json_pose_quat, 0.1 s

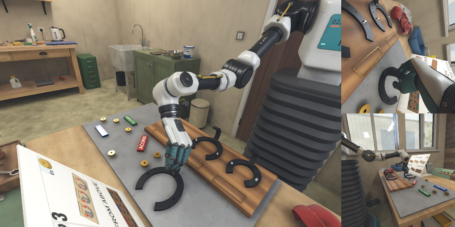R 640 -220 67, 42 -1 -91, 2 100 0, 11, tips 15 35 125, 21 62 125, 4 59 125, -13 58 122, -28 62 109. Base. Camera 910 15 447, -64 -59 -50, -70 71 5
{"arm": {"position": [0.640, -0.220, 0.067], "rotation": [0.217, 0.008, 0.976, -0.003], "gripper": 0.011, "thumb": [0.015, 0.035, 0.125], "index": [0.021, 0.062, 0.125], "middle": [0.004, 0.059, 0.125], "ring": [-0.013, 0.058, 0.122], "little": [-0.028, 0.062, 0.109]}, "base": [0.000, 0.000, 0.000]}

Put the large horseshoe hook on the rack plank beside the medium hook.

{"arm": {"gripper": 0.005, "thumb": [0.015, 0.040, 0.125], "index": [0.021, 0.063, 0.126], "middle": [0.004, 0.054, 0.125], "ring": [-0.013, 0.053, 0.122], "little": [-0.028, 0.057, 0.109]}}
